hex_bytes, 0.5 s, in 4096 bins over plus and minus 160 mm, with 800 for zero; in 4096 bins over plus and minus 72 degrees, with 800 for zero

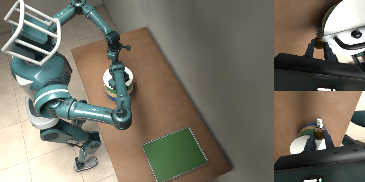R -114 1262 807, -1 100 0, -76 0 -65, 27. L -147 1262 1017, -1 100 0, -33 -1 -94, 27. Base. Camera 1435, -1 85 53, 100 1 0

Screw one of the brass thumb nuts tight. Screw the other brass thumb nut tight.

8008018008088018059DC8008008008008008049DC800800800
